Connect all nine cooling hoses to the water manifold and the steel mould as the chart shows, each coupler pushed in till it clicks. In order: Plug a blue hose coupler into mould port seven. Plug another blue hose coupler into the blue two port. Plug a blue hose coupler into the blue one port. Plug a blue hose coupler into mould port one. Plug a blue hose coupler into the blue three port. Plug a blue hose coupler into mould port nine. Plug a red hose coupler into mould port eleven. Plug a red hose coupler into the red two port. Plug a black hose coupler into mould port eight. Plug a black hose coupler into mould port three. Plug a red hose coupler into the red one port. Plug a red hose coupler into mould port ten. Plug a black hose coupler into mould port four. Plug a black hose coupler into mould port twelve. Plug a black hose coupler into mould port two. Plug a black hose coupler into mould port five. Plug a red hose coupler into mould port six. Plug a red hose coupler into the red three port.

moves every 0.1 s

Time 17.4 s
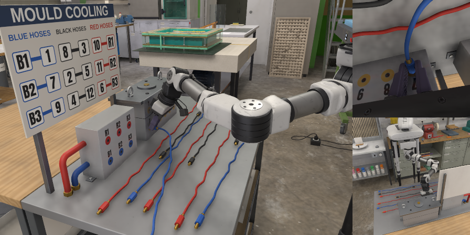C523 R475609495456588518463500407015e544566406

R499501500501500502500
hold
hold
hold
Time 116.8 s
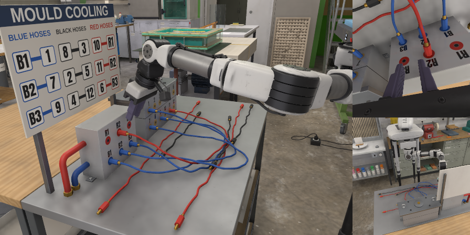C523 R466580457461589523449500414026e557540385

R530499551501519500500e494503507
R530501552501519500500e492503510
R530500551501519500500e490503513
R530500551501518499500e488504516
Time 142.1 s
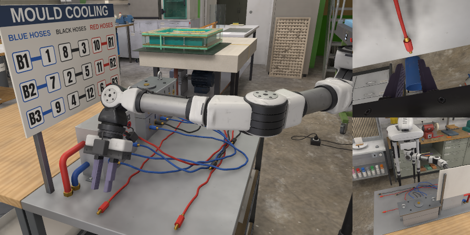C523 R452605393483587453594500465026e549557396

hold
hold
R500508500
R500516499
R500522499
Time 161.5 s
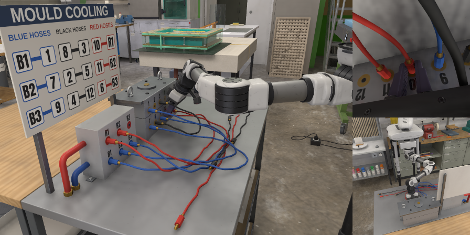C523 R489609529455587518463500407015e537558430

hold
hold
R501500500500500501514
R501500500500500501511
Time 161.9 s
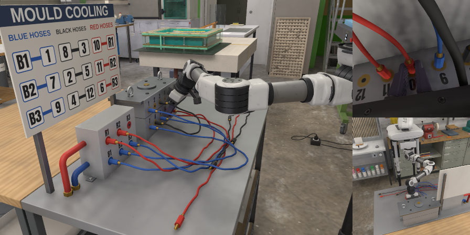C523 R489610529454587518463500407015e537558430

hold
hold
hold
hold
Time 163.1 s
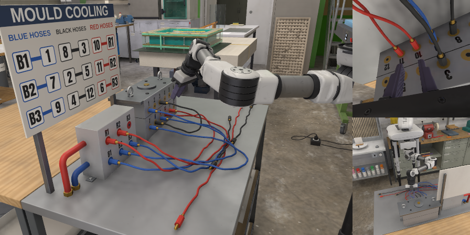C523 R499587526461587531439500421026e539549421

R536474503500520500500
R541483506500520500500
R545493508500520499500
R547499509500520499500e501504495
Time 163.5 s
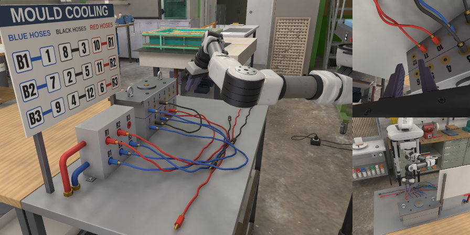C523 R517581529471587541419500441026e540547417

R547500509500520499500e501502495
R547502508500520500500
R547504508500520500500
R546509509500520500500
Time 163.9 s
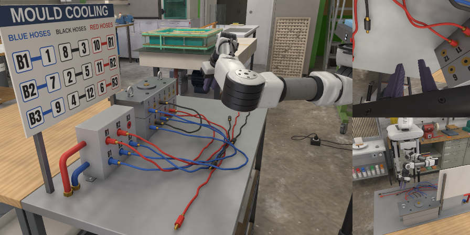C523 R536582532483586547406500466026e540549415

R544513509500521500500
R542521507500521499500e498515503
R538526506500520499500
R531533505500520500500
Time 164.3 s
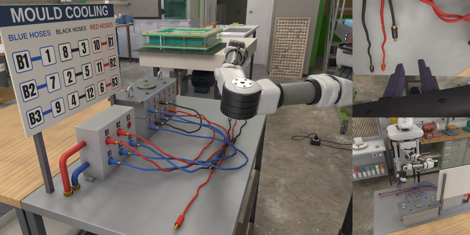C523 R552591534497586550400500494026e540555417

R525537505500520500500
R517537503500517500500
R510531502500514499500e502518500
R504518500500508500500
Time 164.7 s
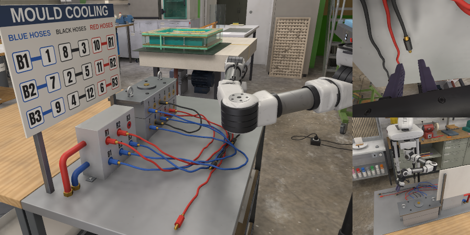C523 R558604536508586550401500517026e540565418

R501507500500503500500
hold
hold
R500507500
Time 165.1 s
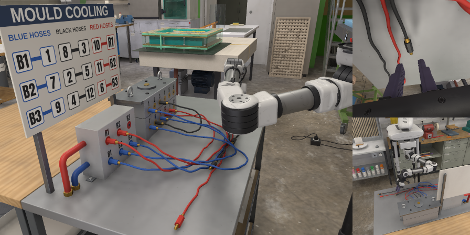C523 R558605536509586550402499518026e540566418

R500515501499500500500
R500521501
R500521501
R500519500
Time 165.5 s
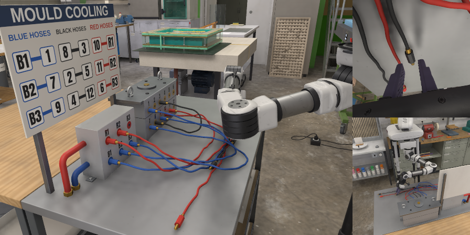C523 R558613536509587549402500518026e541570418

R500516500
R500514500
R500511500
R499506500500501500500
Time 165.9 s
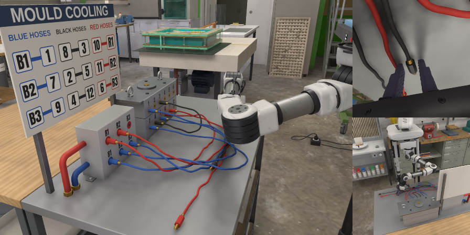C523 R558618536509587549402500518026e542573418

hold
R500501500
R500501500500499500474
hold
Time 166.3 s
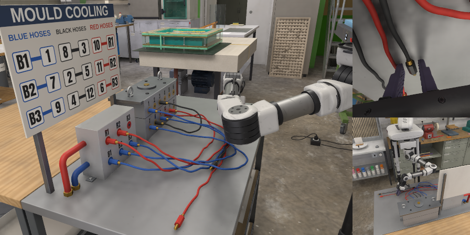C523 R558618536509587549402500519026e542573418

hold
hold
hold
hold
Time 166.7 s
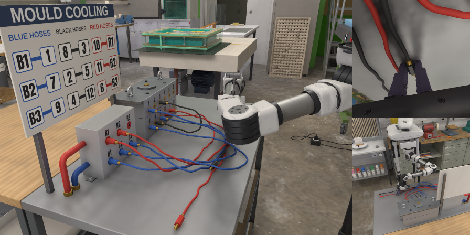C523 R558618536509587549402500518015e542573418

hold
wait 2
R499488500500499500500e498491501
R499473499500496500500e496481499
R498457498500491500500
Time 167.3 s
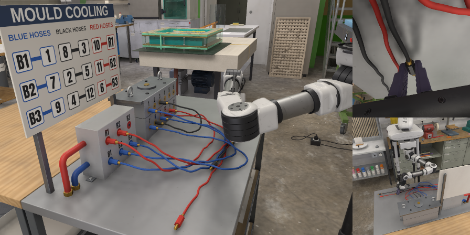C523 R558614536508587549401500516015e541570418

R497448497500486500500
R495443498500484500500
R495442500500484500500e496462507
R493443505500484500500
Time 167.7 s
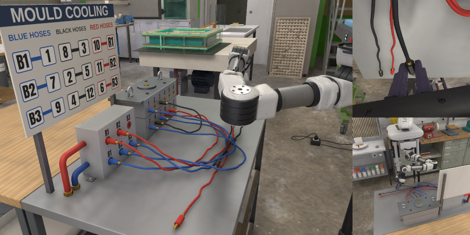C523 R557592535498587550400500495015e539558419

R491444510500483500500
R489447517500483500500e497462524
R488449523501483501500e499460529
R487452529503484502500e501463531
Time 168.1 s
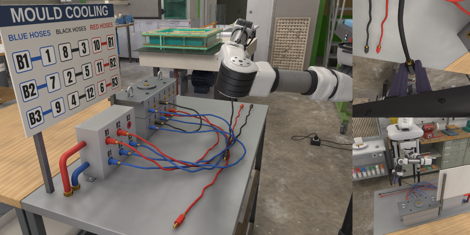C523 R553573540488587548403500475015e538542428

R486454534505484502500e503466534
R484459539507483503500e505469536
R483461542508483504500
R483463543508483505500
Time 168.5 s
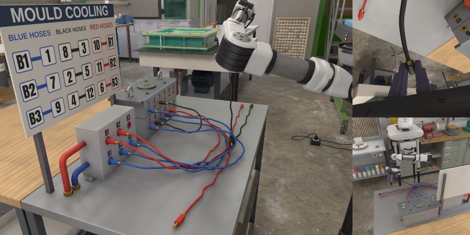C523 R547555554474583549412500453015e540529443

R483463542507484506500
R483463542507484507500e513481547
R482463542506483507500e514489550
R482464542505483505500e516498556
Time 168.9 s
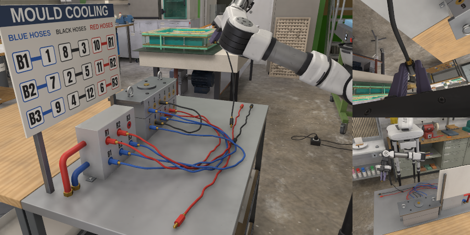C523 R540537573455575548427500432015e545521461

R482466539503483504500e521495555
R476474528502484503500e521492544
R469484514501484502500e518489529
R467505489500483501500
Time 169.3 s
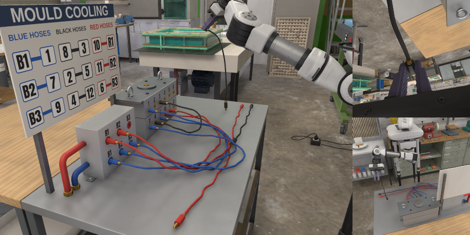C523 R531526585442572539444500417015e553518479

R472523468500484500500
R476533456499487498500
R479535454497491495500e480515466
R481535455496495493500e482514464
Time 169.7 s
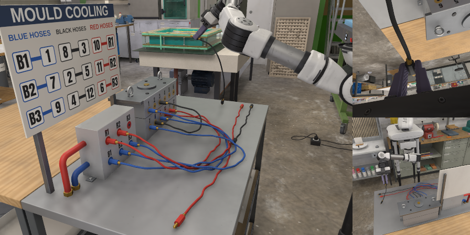C523 R520537571438574527461500408015e547523470

R482535456496498493500e483517461
R481534457497499493500e486514459
R482534457497500492500e488514458
R482534456497500492500e490515459
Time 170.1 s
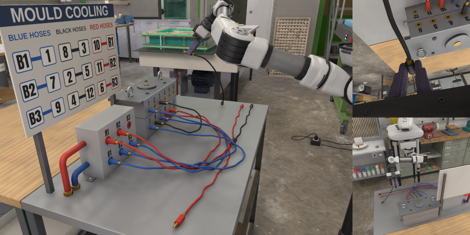C523 R514549555444580522463500407015e541529453

R482534457497500493500e492519460
R482535457497500493500e494521461
R482535458497500494500e496522462
R481537460e498522462
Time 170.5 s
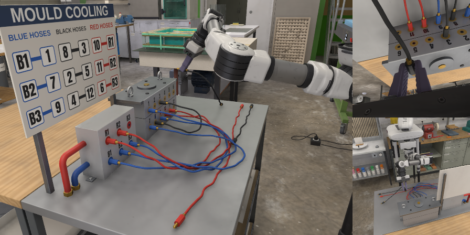C523 R505565536453586519462500407015e538537437

R481541466e499527467
R482546477e499533476
R484549489
R487544498
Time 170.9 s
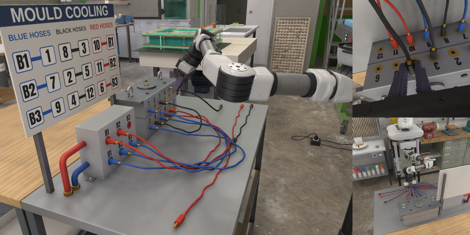C523 R498583526454587518463500407015e538549427

R490534502
R494518502500500500500
hold
hold
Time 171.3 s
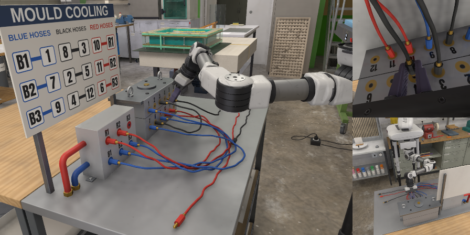C523 R495592526454587518463499407015e538555427

hold
R500500500
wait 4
R498500501500500499500
R496500502
R495500503
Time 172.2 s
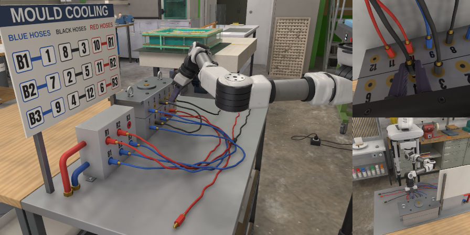C523 R494592526454587518463500407015e538555428

R494501502
R494500502
R495500502
R494500503
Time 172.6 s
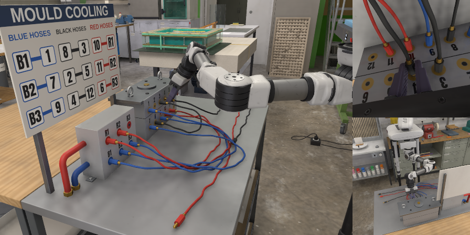C523 R492592527455587518463500407015e537555429

R494500503
R493500503
R492500503
R491500504
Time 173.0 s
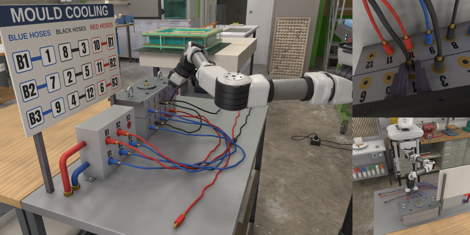C523 R491592528455588518463500407015e537555431

R490500504
R491500504e499496504
R489501504
R487501505
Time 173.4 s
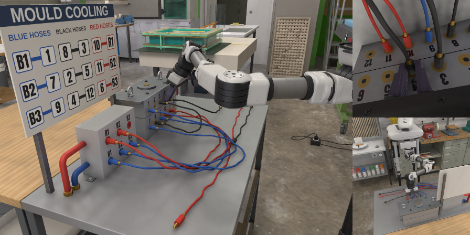C523 R489592528456588517463500407016e537554432

hold
R499501501501500501500
R499501501501500502500
hold
